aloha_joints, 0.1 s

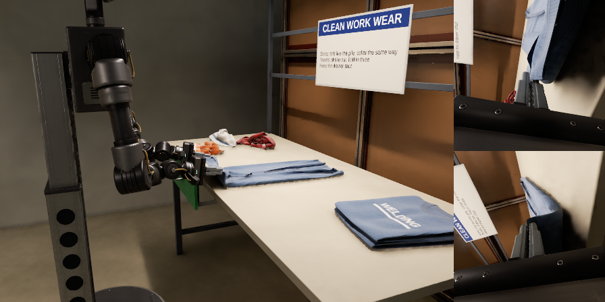R joints 5 16 -71 95 64 -15 -78, 471 -100 897, 98 8 -17, -17 -2 -99, 4. L joints 14 26 -81 97 62 -20 -67, 494 132 897, 97 -18 -19, -18 4 -98, 4. Torso joints 875. Base. Camera 14 -1445 1340, 33 91 -24, 94 -35 -1
[0.238, 0.454, -1.408, 1.687, 1.081, -0.352, -1.170, 0.04, 0.079, 0.278, -1.243, 1.660, 1.119, -0.256, -1.369, 0.03, 0.875, 0.000, 0.000, 0.000]

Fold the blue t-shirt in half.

[0.296, 0.461, -1.403, 1.740, 1.062, -0.458, -1.185, 0.03, 0.116, 0.273, -1.211, 1.722, 1.109, -0.365, -1.426, 0.00, 0.875, 0.000, 0.000, 0.000]
